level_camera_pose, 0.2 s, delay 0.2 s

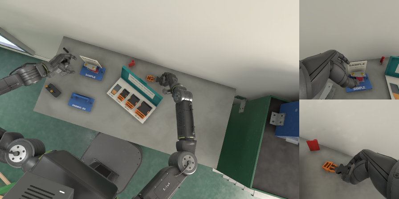R 88 1038 268, -55 83 12, 21 0 98, 16, tips 13 20 104, 12 59 105, 5 38 53, -8 36 47, -18 35 43. L -334 890 299, 59 81 -4, -7 0 -100, 34, tips 13 -7 104, 13 -71 105, 5 -36 62, -8 -33 56, -18 -32 51. Base. Camera 1911, 2 99 15, 100 -2 0
R522759317445583512521500598016t500500500i500500500m500500500r500500500l500500500 L416723325559581496493500400034t500500500i500500500m500500500r500500500l500500500 B500500500

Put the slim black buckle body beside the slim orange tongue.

R522762317445583512521500598001t500508498i502491498l500500501 Lm500500499
